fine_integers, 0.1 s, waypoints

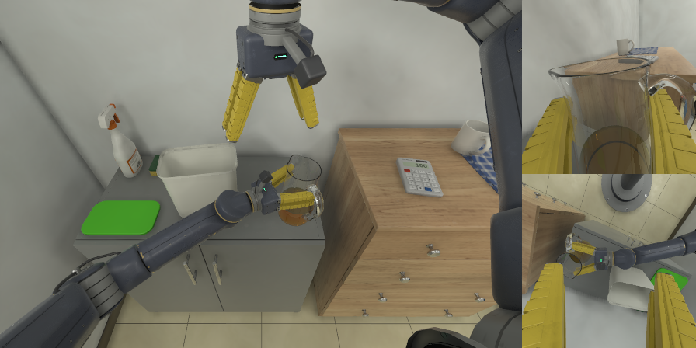R 429 -124 1249, 0 0 -100, -5 100 0, 110. L 542 -267 956, 18 -98 0, -98 -18 0, 99. Camera 99 -21 1487, 68 -18 -71, -25 -97 0
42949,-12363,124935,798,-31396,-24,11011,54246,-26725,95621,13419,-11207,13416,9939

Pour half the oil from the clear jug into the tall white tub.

42916,-12356,124949,795,-31400,-22,11014,54171,-26804,97931,13272,-11305,13305,8939
